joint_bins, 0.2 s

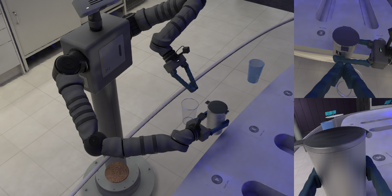R joints 61 31 -64 77 -58 46 -84, 663 27 76, 22 96 -17, 97 -23 0, 79. L joints 118 27 -103 128 -150 95 -109, 533 33 185, 76 -9 -65, -12 -99 0, 0. Camera 989 -936 1063, -45 61 -66, 82 57 -4

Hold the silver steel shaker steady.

134 130 127 132 127 127 137 114 128 128 128 128 128 128 128 0
